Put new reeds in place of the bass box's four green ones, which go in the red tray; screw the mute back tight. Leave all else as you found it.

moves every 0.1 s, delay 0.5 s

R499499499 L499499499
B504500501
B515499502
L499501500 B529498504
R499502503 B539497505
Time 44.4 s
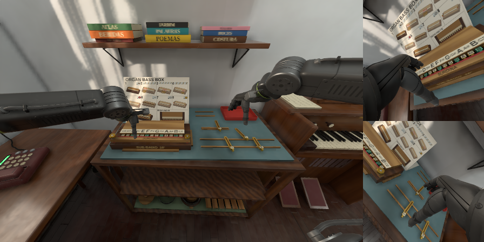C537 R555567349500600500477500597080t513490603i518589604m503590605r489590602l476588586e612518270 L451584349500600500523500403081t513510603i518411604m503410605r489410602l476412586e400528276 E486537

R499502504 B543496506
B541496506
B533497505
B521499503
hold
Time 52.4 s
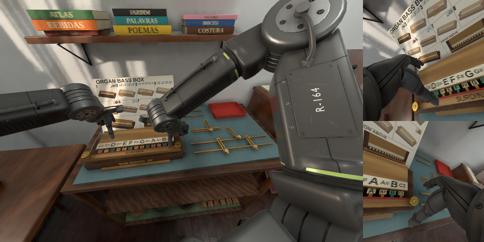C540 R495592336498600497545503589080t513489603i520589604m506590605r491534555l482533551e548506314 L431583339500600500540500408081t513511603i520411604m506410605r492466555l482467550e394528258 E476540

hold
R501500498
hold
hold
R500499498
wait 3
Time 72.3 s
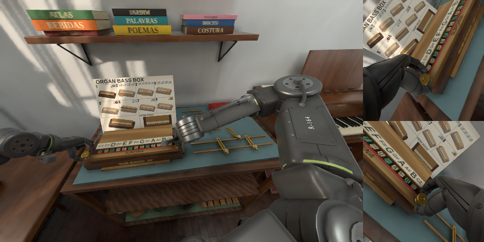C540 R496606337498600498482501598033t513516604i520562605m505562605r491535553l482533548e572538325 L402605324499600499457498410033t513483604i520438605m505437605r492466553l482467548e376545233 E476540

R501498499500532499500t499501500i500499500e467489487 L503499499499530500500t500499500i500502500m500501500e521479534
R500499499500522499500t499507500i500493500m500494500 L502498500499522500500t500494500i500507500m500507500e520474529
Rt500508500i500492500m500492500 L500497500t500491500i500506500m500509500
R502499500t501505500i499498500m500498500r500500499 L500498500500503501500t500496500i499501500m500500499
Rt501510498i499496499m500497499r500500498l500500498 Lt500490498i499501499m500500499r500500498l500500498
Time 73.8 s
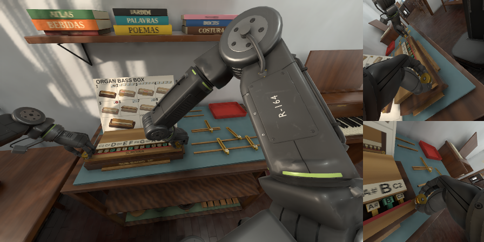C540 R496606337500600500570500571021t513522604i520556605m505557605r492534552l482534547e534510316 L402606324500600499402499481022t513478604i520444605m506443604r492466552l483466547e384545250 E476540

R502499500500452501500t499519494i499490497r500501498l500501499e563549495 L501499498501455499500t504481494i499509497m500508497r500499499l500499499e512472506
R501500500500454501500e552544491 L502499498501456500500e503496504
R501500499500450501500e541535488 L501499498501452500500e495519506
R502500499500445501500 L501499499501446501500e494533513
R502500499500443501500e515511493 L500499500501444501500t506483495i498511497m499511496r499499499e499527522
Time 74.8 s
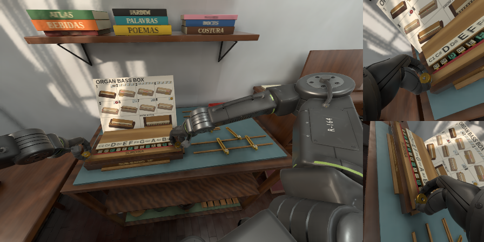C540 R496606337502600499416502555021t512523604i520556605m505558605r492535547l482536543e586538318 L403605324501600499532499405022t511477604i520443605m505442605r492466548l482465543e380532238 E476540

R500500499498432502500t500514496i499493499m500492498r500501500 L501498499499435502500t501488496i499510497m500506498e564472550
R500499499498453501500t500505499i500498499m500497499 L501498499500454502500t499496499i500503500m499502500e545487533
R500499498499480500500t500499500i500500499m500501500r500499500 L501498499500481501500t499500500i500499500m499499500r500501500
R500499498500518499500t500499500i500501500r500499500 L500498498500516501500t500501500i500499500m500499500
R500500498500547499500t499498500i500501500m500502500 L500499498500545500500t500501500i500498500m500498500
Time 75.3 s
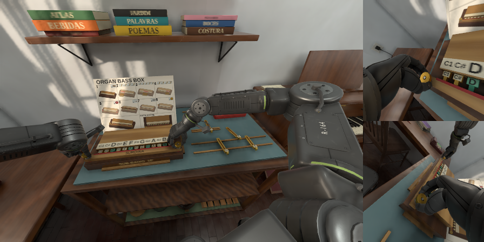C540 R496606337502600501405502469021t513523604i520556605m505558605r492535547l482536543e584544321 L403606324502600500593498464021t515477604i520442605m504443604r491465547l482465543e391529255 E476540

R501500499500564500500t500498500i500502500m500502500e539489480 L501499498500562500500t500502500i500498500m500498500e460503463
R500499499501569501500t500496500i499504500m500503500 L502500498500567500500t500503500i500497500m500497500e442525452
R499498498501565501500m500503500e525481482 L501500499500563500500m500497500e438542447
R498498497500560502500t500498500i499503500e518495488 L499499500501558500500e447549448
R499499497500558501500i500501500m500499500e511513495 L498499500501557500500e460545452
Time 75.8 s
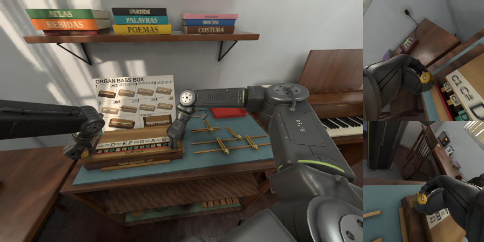C540 R496605337500600500439500421024t513522604i521558605m505559605r492535547l482536543e575546325 L402605323500600500598500520024t514478604i520441605m504442605r491465547l482465543e407520266 E476540

R500499499501561501500t500499500i500499500m500499500r500499503l500498502 L498499499501559500500
R500498501501564501500i500499500l500499502 L498499498501561499500t499502500m500501500r500501503l500500502
R499497501502564502500t500499500r500499506l500499503 L498499499501560499500m501501500l500501503
R498498500502561501500t500499500e459492521 L498499500502558499500t498502500l501502503e492519487
R498499500502560500500e444473522 L498499501502557499500r500500502l501502503e493533496
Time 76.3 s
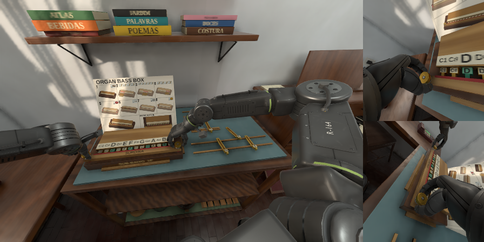C540 R497606337502600500401502511033t512518604i520563605m505564605r492535547l482536543e588541318 L403605324500600499570499429032t515482604i520437605m504437605r491465547l482465543e385530247 E476540

R499500499501560499500r500500502l501498503e427447515 L498499500501558498500
R500499500501563498500e412429503 L499499499500561498500r500500502
R502498500501567497500l501500503e407429490 L500499499500564498500l500500502
R503497501501563497500l500500501e416443482 L502498500501560498500r500500502
R502497501501552498500l500500501e434462481 L503499500501549498500
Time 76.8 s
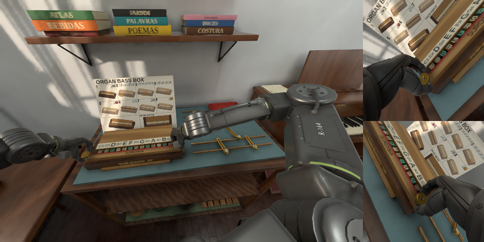C540 R496605337500600498451501587033t512517604i520563605m505563605r492533553l481534546e582544322 L403605324499600498486498401034t514483604i520437605m505437605r492466550l482467546e377539233 E476540

R502497500501541499500e450475482 L503499499500539498500r500500502l500500501
R502498499501535499500e460483484 L503500499499533499500e517494532
R501498499500530499500e469491488 L503499499499529500500e521476534
R500499499500520499500 L501498500500520501500r500500501e518474526
R501499500
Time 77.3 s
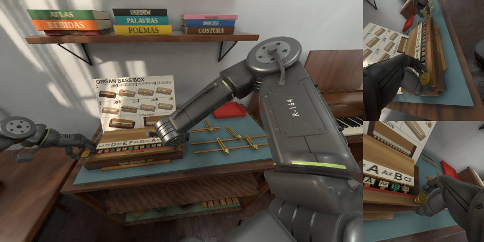C540 R496606337499600499544502590034t512516604i520563605m505563605r492533555l482533549e548519323 L402605324499600500412499452034t513484604i520437605m505438605r492466553l482468549e379551242 E476540

R502499499500503500500
R501499499
hold
Rt500502500i500498500m500497500 Lt500498500i500503500m500502500
Rt500508500i500492500m500491500 Lt500493500i500508500m500507500
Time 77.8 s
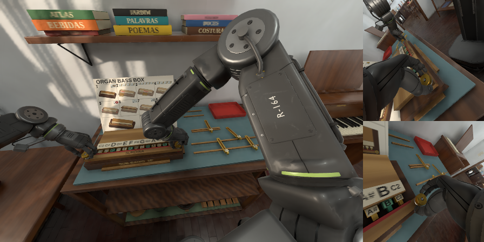C540 R496605337500600500582500557034t512516604i520563605m505563605r492533555l482532550e532511317 L403606324501600500400501499034t513484604i520437605m505438605r492466555l482468550e386547255 E476540

Rt500504500i500496500m500496500 L501499499500499500500t500496500i500505500m500503500
R501499499500499500500t501507499i499497500m500497499r500501500 Lt500494499i499502499m500502499r500500499l500499500
Rt501513497i499496499m500496498r500500498l500501498 L501498499500499500500t501488497i499503499m500503499r500500498l501499498
R501499500500499500500t502518495i499493498m499492497l501500498 L501499499500499500500t502481494i499507498m500507497r500500497
R501499500500495500500i499492498r500500497l501500498 L502499499500495500500m500507498l501500498
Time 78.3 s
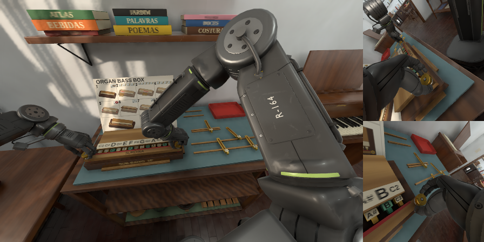C540 R496605337500600500585500553031t512517604i520561605m505561605r492533555l482532550e531511316 L402605324500600500400500503031t513483604i520439605m505439605r492466556l482468550e387546256 E476540

R502499500500475500500t502518495i499490498m500490497l501500498 L502499499500476500500t502482495i499508498m500509497r500500498l500500498
R502499500500452500500t502519494i499490497r500500498l500500498e521489496 L502499499500454500500r500500498l500500498e479498462
R502499500500436500500t502520494r500500498l500500498e537492500 L502499499500438500500t501482495r500500498l500500498
R501500499500431500500r500500498l500500498e562511512 L501498499501433500500r500500498l500500498e482487454
R501500499500433501500r500500498e581533520 L501498500501436500500
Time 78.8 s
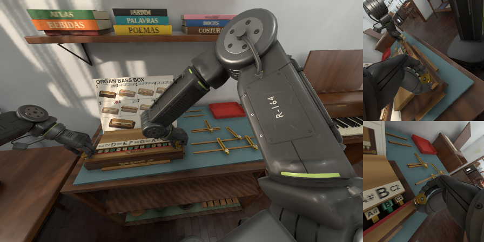C540 R496605337500600500584500554022t512522604i520557605m505557605r492533553l483533548e532511316 L402605324500600500400500502022t513478603i520444605m505443604r492466553l483467548e387546255 E476540

R501500499500438501500e589549518 L502499500501440500500t503483495r500500498l500499498
R501500499500445501500e582554510 L502499500502447499500
R501500499501452501500r499501499l500501499e569550501 L501499499502454499500e519453506
R501500499501457501500e556544495 L501499498501459499500t502481494r500499499l500499499e514471507
R500499499500459501500e546540492 L501499498500461500500e504495504
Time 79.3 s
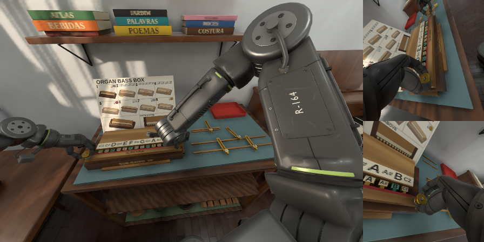C540 R496605337501600499521501598021t512522604i520557605m506556605r492533550l482533545e544510317 L402605324499600499427498432021t512477604i520444605m506442604r492467550l482467545e379543241 E476540

R500500499499454501500e539535490 L501499499500456500500e494517504
R501500499499447501500r500501499l500501499 L500499499501449501500t504483495m499511497r500499499e491532509
R501500499500443501500e516511493 L499499499501445501500e497530519
R501500499500444502500 L499499499501444501500
R500500499500445502500 L500499499500445501500e518500538
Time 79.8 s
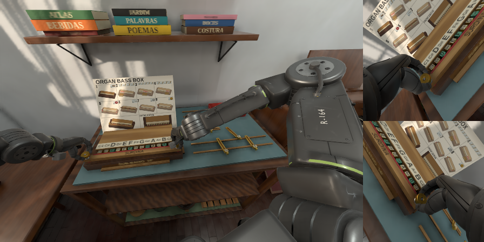C540 R496605337501600500445501583021t512523604i520557605m506556605r491534549l482534544e576530320 L402605324501600499494499400021t511477604i520444605m506442604r492466548l482465543e383525237 E476540

R500500499499441501500 L501500499499442501500e532482547
R500500499499435501500 L501500498499437501500e549467554
R500500498498430501500 L501500498499433501500e563463557
R500500498498431501500t502515495i499492498m499492497r500501499 L500499498499433501500t500487496i499508498m500509497r500499500e566471552
R500499497498450501500t501506499i500497500m500497499r500501500 L501498498499452501500t499495499i499503499m500503499
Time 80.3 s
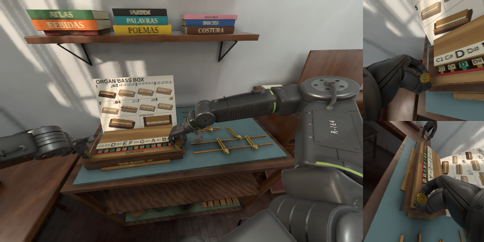C540 R496605337502600500402502517021t512523604i520557605m506557605r492535548l482535543e588539317 L403605324501600500566499425021t514476604i520443605m505442605r492465547l482465543e382534242 E476540

R500499497499477501500t500499500i500501500m501500500r500499500 L501498498499478501500t499500500i500499500m500499500r500501500
R500499497500514500500t500498500m501501500r500499500 L501499497499514501500t499501500m500498500r500501500e501494497
R501500497500544499500t499498500i500501500m500502500 L500499497500543501500t500501500i500498500m500498500
R501500498500563499500t500499500i500502500m500503500 L501499497500561500500t499502500i500498500m500498500e462501464
R501499498500569500500t500497500i500504500m500504500 L502499498500567499500t499503500i500497500m500497500e442524452
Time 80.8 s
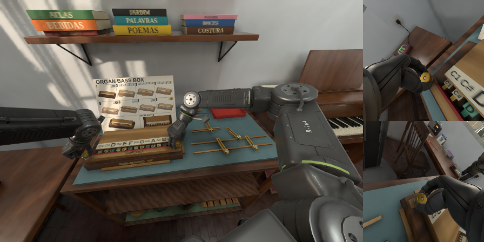C540 R496605337501600501425501434021t512523604i520558605m505557605r492535547l482535543e577546324 L402605324501600500600499502021t515476604i520443605m505442605r492465547l482465543e402522263 E476540

R499498498500567501500i500504500 L501500499500565499500i500498500m500499500e437542447
R498498498500561501500e516488487 L499500500501560500500e445550448
R499499497499558501500t500498500i499500500r500500501l500500501e510506494 L498499500501557501500e458546451
R500499498500560501500i500498500r500499503l500499503 L498499499501558501500i500501500
R499498500501563501500i500499500 L499498498501560500500t500501500r500500502l500500501e479526462
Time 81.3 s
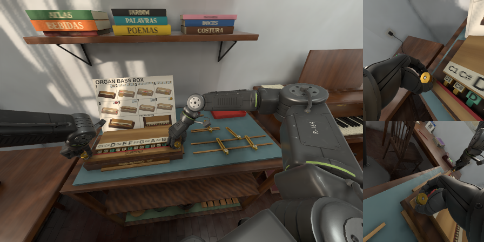C540 R496606337501600501413501451027t512520604i520560605m506561606r492534547l482535543e581545322 L402605323500600500598500482027t515479604i520440605m505439605r492465547l482465543e401518260 E476540

R498497501502562502500r500500505l501499504 L499498499502560499500t499502500
R498498500502560501500r500500504 L498498499502558499500
R499499500502560500500r500500503l500499503e448479521 L498498501502557500500r500500502l500500501e494526495
R499499499501561500500r500500502l500499502e432457517 L498499501502558500500i500499500m500499500r500501504l501502503
R500499500501563499500e417436506 L499499500501561499500
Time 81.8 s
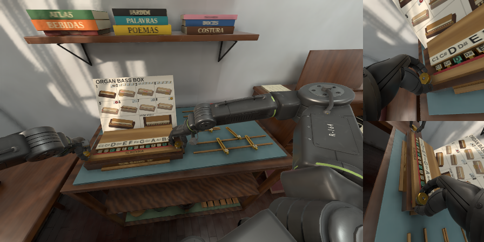C540 R497606337502600498415503552033t512517604i520563605m506563606r492534549l482534545e589543317 L403605324500600498535498406031t514482604i520438605m505438605r492465547l482465543e380535239 E476540

R501498500501567498500r500500501e409432493 L499499499501565498500r500501504l500501502
R502497501502565498500r500500501l500500501e415444485 L501499499501563498500r500500502l500500501
R502497501502555498500e434464484 L502498499501552498500l500500501
R502497500502543498500e452479487 L502498499501541499500r499500501l500500501
R502498499501535498500e462485487 L503499499500534500500t499501500l500500501e517497532
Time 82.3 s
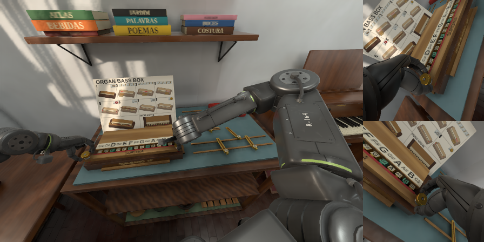C540 R496606337499600498482502598033t512517604i520562605m506563606r492534554l482533549e572537325 L402605324499600498457498410032t513483604i520438605m505438605r492466551l482466545e376545233 E476540

R501499499500531499500t501502500i500499500m499498500e466487487 L503499499500531500500t499499500i500501500m500501500l500500503e521478534
R500499499500522500500t501507500i500493500m499492500 L501498500500522500500t499493500i500507500m500507500e519474527
R501499500500512500500t500508500i500491500m500491500e487495494 Lt500491500i500509500m500509500
Rt500505499i500498500m500497499l500500499 Lt500496499i499500500m500500499l501500500
R501499499500500500500t501512497i499497499m500496498r500500498l501500498 Lt500491497i499500499m500500498r500499498l500500498
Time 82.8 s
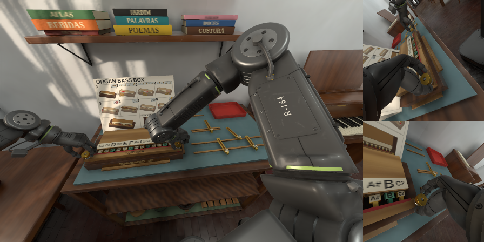C540 R496605337499600500569500572033t512517604i520562605m506563606r492534555l482532550e541516321 L402605324500600500402500478033t513483604i520438605m505437605r492466555l482467548e381553247 E476540

R501499499t502520493i498493497m499493496 L502499499500499501500t501483495i499503499m500504498r500500497
R501499499500497500500t502520493m500492496r500500497l501500498 L502499499500497501500t501482494i499506498m500505498l501500498
R502499500500479500500t502520493i499490497m500490496l501500498 L502498499500480501500t501481494i499508498m500508498r500500498l501499498e492493485
R502498500500456500500t501519494r500500498 L502499499500457500500r500500498e481496467
R503498500500438500500r500500498l500500498 L502498499500440500500r500500498l500500498e476497453
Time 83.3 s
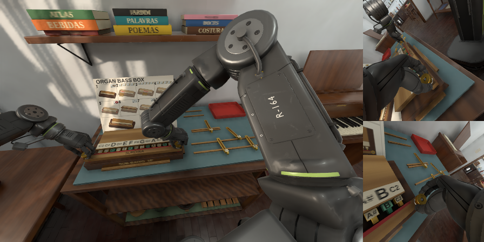C540 R496605337500600500585500553024t513520605i520558605m505557605r492534555l482532550e532512317 L402605324501600500400501503025t513480604i520443605m505442604r491466555l482467550e387546255 E476540

R502499499500431500500i499492498r500500498l500500498e556504508 L502498499501433500500r500500498l500500498
R501499499500433501500e575524516 L502498500501435500500r500500498
R501499499500437501500t501520493r500500498l500501498e587544519 L502498500501440499500i499508498m499509497r500499498l500499498
R501499499500443501500e584551511 L502499500502446499500e511454494
R501499500501450501500e573550503 L502499499501453499500e518454505
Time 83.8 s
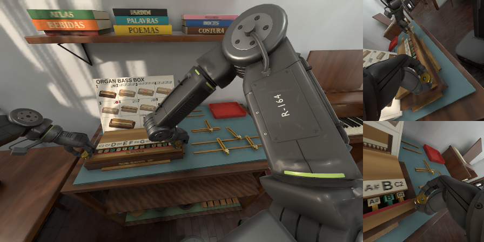C540 R496605337500600500563500578021t513522604i520556605m505557605r492533552l483533547e534510316 L402605324499600499404499471021t513477604i520444604m505443604r491466551l482466547e384544250 E476540

R501499500501456501500i499491498r500501499l500501499e560545497 L501499499501458500500t502481494m500508498r500499499l500499499e515468508
R501499500501459501500e549540493 L501499499500461500500e506490505
R501499500500455501500e543539490 L501499499500457500500e496513504
R501500499499448501500e533529490 L500499499501450500500e491529506
R501499499499444501500t500520494r499501499l500501499 L500499500501445501500t504483495m500510496r500499499e495531517
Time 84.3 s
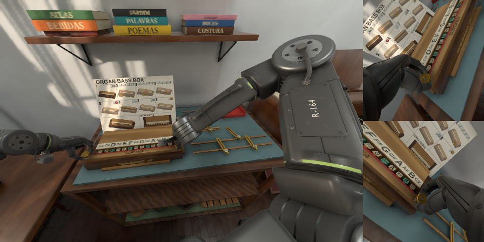C540 R496605337501600499479501598021t513523604i520557605m505557605r492533549l482533544e564520321 L402605324499600499460499408021t513477604i520444604m505443604r492466549l482465544e379532236 E476540

R501499500500444502500e507512498 L499499499501444501500
R500499500500445502500 L500499499500445501500
R500499500500441502500 L501499499499443501500e529487545
R500499500499435501500 L501500499499438501500e546470553
R500499499499431502500 L501500498499433501500e561462557
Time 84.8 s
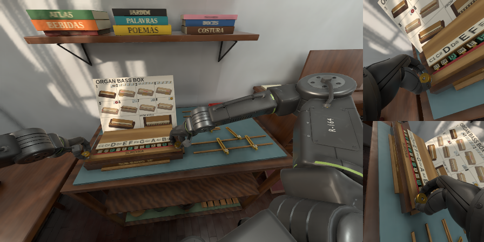C540 R496605337502600499415502553021t513523604i520557605m505557605r492534548l482534543e586537318 L403605324501600499534499406021t512476604i520444605m505442605r492465548l481464543e381529238 E476540

R500499499498429502500t500517494m500491497r500501500 L500499498499432501500t500485495m500509497e567468554
R499499498499446502500t500508498i499496499m500496499 L501498498499448501500t499493498i499504499m500504499e551484539
Rt500499500i500500499m500499500r500499500 L501498498499472501500t499500500i500499500m500499500
R499499497500507499500t500499500i500501500m500501500r500499500 L501498498500507501500t499501500m500499500
R500499498500539499500t500499500i500501500m500502500 L500499497500538500500t500501500i500499500m500499500e489489483
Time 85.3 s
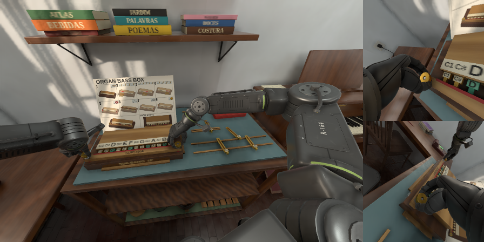C540 R496605337502600501403502475021t513524604i520557605m505558605r491535547l482535542e585544320 L402605324501600500591499458021t515476604i520443605m505442604r492464547l481464543e390529253 E476540

R501499498500560499500t500499500i500502501m500503500 L501499497499558500500t500502500i500498500m500498500e466498467
R501499498500569500500t500497500i500504500m500504500 L502500497499567500500t499502500i500496500m500496500e445519454
R499498498500568501500t500495500i500504500m500504500r500499502l501498502 L501500499500566500500t499502500m500497500e436539447
R498498498500562501500r500499505l500498505e518486486 L500500500501561500500e442549447
R499499497500557501500i499500500m500499500l500499503e512502493 L499499500501557500500e454548449
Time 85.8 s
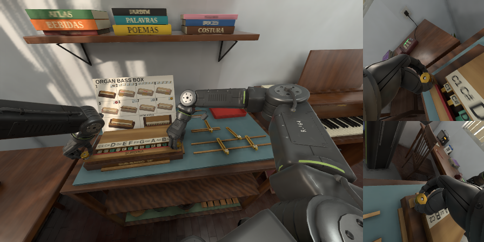C540 R496605337500600500433500426025t513521604i520559605m505559605r491535547l482535542e574547325 L402605324500600500599500513025t515478604i520441605m505441604r492464547l481464543e407520266 E476540

R500499498501559501500l500499505e504514500 L498498499501558500500t499502500i500501500r500500501l500500501
R500499500501562501500r500500502 L498498499501560500500m500501500e477528460
R499498501502563502500t499500500 L498498499502560500500r500501502
R498498501502561501500r500500502e464494520 L498498499502558499500t499501500m500501501r500502503l501502503
R498498500502559500500r500500502e450478521 L498498500502557499500t499501500r500501502e493525492
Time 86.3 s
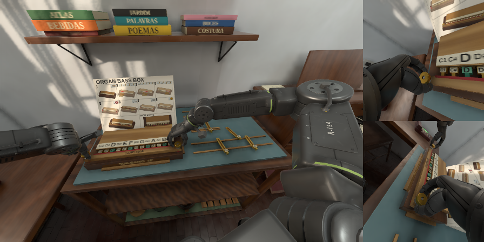C540 R496605337502600499401502515034t513517604i521564605m505565605r492534551l482533546e588541318 L403605324500600498568499427031t515481604i520437605m505437604r492464547l481464543e387528248 E476540

R499499499501560499500e435458518 L498498501502558499500i500499500r500500502l500501502
R500499499501562499500e420438508 L498499500502560499500r500500502l500500501
R501498500502566498500e409430496 L499498500501564499500l500500501
R502497501502566498500e412439486 L501498499501564498500m500499500r500500502l500500501
R502497501502557498500e430460484 L502498499501555498500l500500501
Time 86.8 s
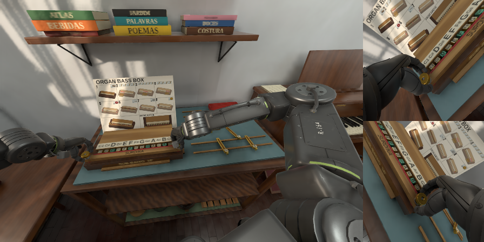C540 R496605337500600498445502584033t513516604i520563605m505562605r492534554l482532549e583544321 L403605323500600498494498400032t514483604i520438605m505437605r492465549l482465545e377540233 E476540

R502497501501545498500e450477486 L502499499501543498500r500500502l500500501
R502498500500536498500e461485487 L502499499501535500500l500500501e516501531
R502498499500533499500e465486486 L503500499500532500500r500500502l500500501e520483534
R500499499500525499500e473490489 L501498500500524501500e520473529
R500499499500514500500 L500497500500513501500r500501501l501501502
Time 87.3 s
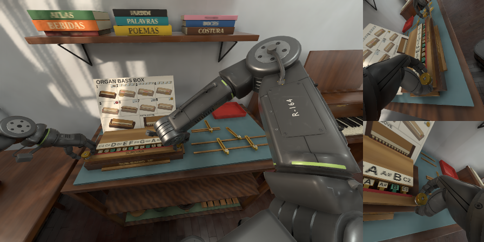C540 R496606337499600499546501589033t512516604i520563605m505562605r492534555l482532550e551521324 L402605324499600499412499453033t513483604i520437605m505438605r492466553l482466547e378551241 E476540

L500497499500505501500t499500500
hold
L501499499
hold
Rm500499500
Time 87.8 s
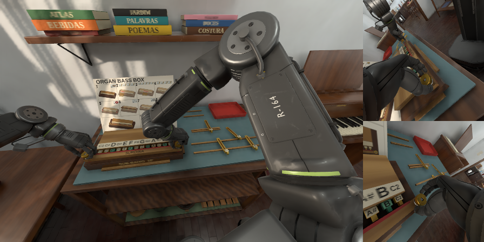C540 R496605337500600500584500555033t512516604i520563605m505562605r492534555l482532550e533512317 L403605324500600500400500501034t513484604i520437605m505437605r492466555l481466549e385548254 E476540

Rt500506500i500494500m500494500 Lt500494500i500505500m500506500
Rt500511500i500489500m500490500 L501499499500499500500t500489500i500511500m500511500
R501499500501499500500t501506499i500497499m500497499 Lt500497499i499501500m500501499l500500499
Rt501511497i500496498m500496498r500500498l500501498 Lt501491498i499500500m500500499r500499498l500500498
Rt502517494i499493497m499493496l501500498 L502499499500499500500t502484495i499502498m500504497r500500497
R501499500500499500500r500500497l501501498 L502499499t502480494i499506498m500506497l501500498
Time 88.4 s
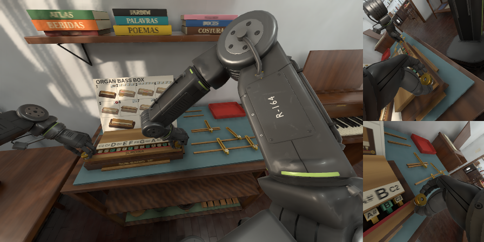C540 R496605337500600499585500553033t512516604i520562605m505562605r492534555l482532550e532512317 L402605324500600500400500503033t512484604i520438605m505437605r492467556l482467550e387546256 E476540

R502499500500484500500t502517495i499491498m500492497l501501498 L502499499500485500500t502479494i499508498m500508498r500500498l501500498
R502498500500461500500t502517495r500500498 L502499499500462500500t502480494r500500498
R502498500500441500500t503519494i499490498m500491497r500500498l500500498e530488496 L502499499500442500500r500500498l500500498e476497453
R501499499499431500500i499491498r500500498l500500498e550499504 L502499499501434500500t503482495i500506499r500500498l500500498
R501499499499431500500e570518513 L502499499501434500500t503481494i499507498m499509497r500500498
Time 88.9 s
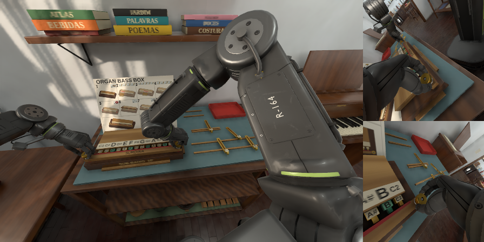C540 R496605337500600500584500554022t512522604i520558605m505557605r492534554l482533548e532512317 L402605324500600500400500502024t512479604i519443605m505442604r492466554l482467549e387546255 E476540

R501499499500436501500r500501498l500500498e584537517 L502499500501439500500r500500498l500500498
R501499499500441502500e586549512 L502499500501444499500r500499498l500499498
R501499499501449502500e576552505 L502499500502451499500e517452503
R501499499501455501500e563548499 L501499499501457499500e516465507
R500499499501459501500t501519494i499490497r500501499l500501499e550542494 L501499498500461500500e507487505
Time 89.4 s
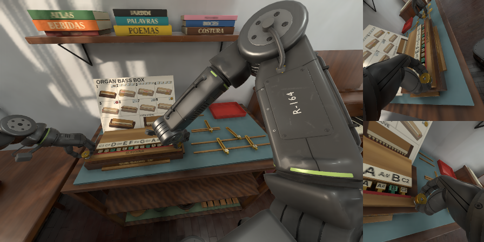C540 R496605337501600499529500596021t513523604i520557605m505556605r492534550l482534545e541509317 L402605324499600499421498438022t512478604i520444605m506442605r492467550l482467545e380543243 E476540

R500499499500456501500e543540491 L501499499500459500500r499499499l500499499e497509503
R501500499499450500500e535531490 L500499499501452501500e492527506
R501500499499444500500 L499499500501446501500e494532515
R501499499500443501500e511511496 L499499499501444501500
R500499499500444502500 L499499499500445501500
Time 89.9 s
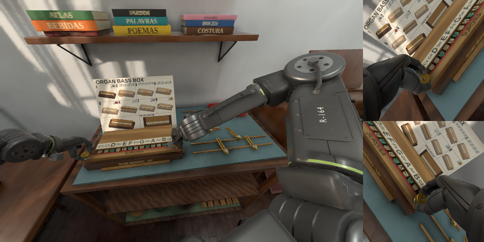C540 R496605337501600500450501586021t513523604i520557605m505556605r492534548l482534543e574527321 L402605324500600499489499401022t511478604i519444604m505443605r492466548l482466543e382526237 E476540

R500499499500443502500 L500499499500443501500e526490543
R500499499499437501500 L500500498500439501500e542474551
R500499499499432501500 L500500498499434501500e558463555
R500499498498428501500 L500499498499432501500e565468554
R500499497498441501500t501509498i499494499m500495499 L500498498500444501500t500492498i499504499m500505498e555480541
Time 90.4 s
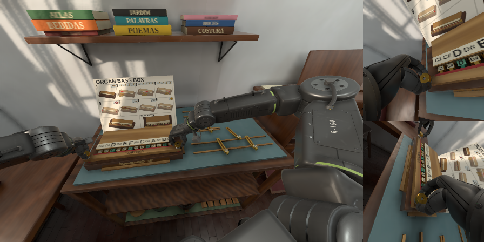C540 R496605337502600500405502532021t511524604i520558605m505557605r492535548l482535543e588538317 L403605324501600500554499416021t513477604i519443604m505442605r491465547l482465543e381533241 E476540

R500499497499465501500t500499500i500499500m500499500 L501498498500467501500t499500500i499500500m500499500
R500499497500500500500t500499500i500501500m500501500 L500498497500499500500t499501500i500499500
R500499497500534499500t500499500i500502500m500501500 L500499497500532500500t499501500i500499500m500498500
R501499498500557499500t500499500i500502500m500502500e536493482 L500499497500555500500t499501500i500498500m500498500e469496469
R501499498500568500500t501498500i500503500m500503500 L502500498500567500500t499501500i500497500m500497500e449513456
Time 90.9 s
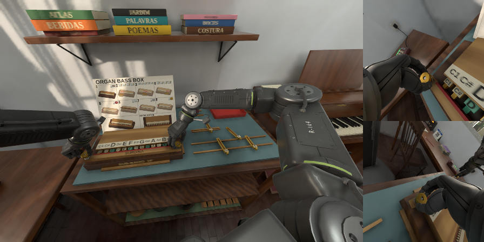C540 R496605337501600501420501440021t512524604i520559605m505557605r492535548l482535542e579546323 L402605324501600500600499495021t515476604i520443604m505442605r491465547l482465543e400523262 E476540

R499499498500568501500t501497500m500504500 L502499499500567499500t499502500m500499500e438534448
R498499498500563501500i500501500m500502499e519484485 L500500500501562499500i500499500e441546446
R498499497500558501500e512499492 L499499500501558500500e451549448
R499499498500558501500t500498500m500499500r500500503l500499503e505514499 L498499499502558500500i500501500
R500498499501562501500t500498500r500499503l501498503 L499498499502560500500i500502500e475529458
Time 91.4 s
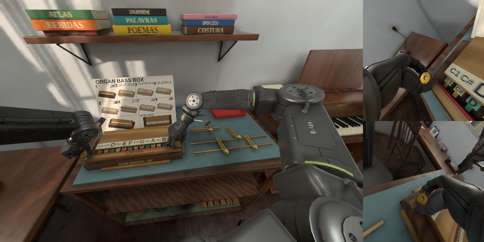C540 R496605337501600500417501444026t511521604i520560605m505560605r492535548l482535542e580546323 L402605323500600499600500491027t514479604i520440605m505440605r491465547l482465543e403518262 E476540

R500497501502563501500r500498504l500499505 L499498499502561499500
R499497501502562501500m501500500r500499504l500500503e467495519 L499498499502559499500t500502500r500500501l500500501
R498498500502560501500r500500504l500500502e453481521 L498498500502557499500e493523490
R498499499502560500500l500500501e438464520 L499498501502558500500r500500501
R499499499502561499500l500500501e421440510 L499498500502560499500r500500502l500500501
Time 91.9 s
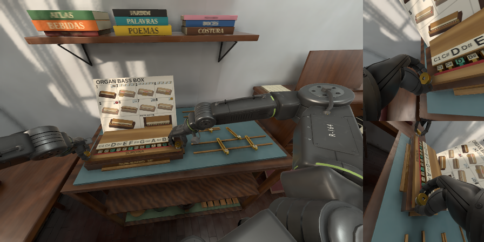C540 R496606337502600498411502545032t512518604i520562605m505563605r492535549l482534544e589543317 L403605324500600498542498409030t513481604i520438605m505438605r491465547l482465543e381535241 E476540

R500498500501565498500r500500501l500500501e410429498 L499497500502563498500i500499500m500499500r500501504l501502503
R502497501502568498500l501500502e410435487 L500498500502565498500t500501500i500498500
R502496501502559498500e427456484 L501498500502557498500r500500503l500501502
R502497501502547498500e447474485 L502498500502545499500r500500503l500500501
R502498500501537499500e460483487 L502499500501536499500r500500502l500500501
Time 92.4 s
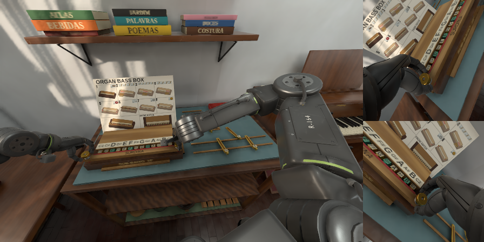C540 R496605337499600498475502597033t512517604i520562605m506562605r492534554l482533548e575539324 L402605323499600497464497407031t513483604i520439605m505439605r491465548l482465544e376543233 E476540

R502498499500533499500e465486486 L502499499500532500500r500500502l500500501e519488533
R501498499500527499500t500505500i500495500m500495500e471489488 L501499499500526500500t500496500i500504500m500504500l500500503e521474531
Rt500510500i500489500m500490500 L500498500500515501500t499496501i500509501m500510501
Rt501504500i499498500m500498500 L500497500t499498500i500499500m501500500
Rt501510498i499497499m499498499r500500498l500500498 Lt500493499i500500499m500499499r500500499l501500499
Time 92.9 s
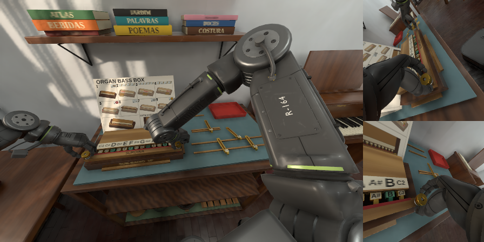C540 R496605337500600500566501575033t512517604i520562605m506562605r492534555l483533550e542516321 L403605324500600500403500474033t513484604i520438605m505438605r492466554l482467547e381552246 E476540

Rt502518495i498494498m499495497 Lt501487497i499501499m500501498r500500498l501500498
R501500500500499500500t502520494i499492498m500493497r500500497l500500498 L501499499500499500500t501490498i500502500m500502499r500500498
R502499500500488501500t502521493i499489497m500491497l500500498 L502499499500488500500t501489497i500502500m500503499r500500498l501500498
R502499500500465501500r500500498 L502499499500466501500t501488497i500503499m500504499r500500498l501500498
R502499500501444501500r500500498l500500498e526487495 L502499499500446501500t502486496i499504499r500500498e476498456
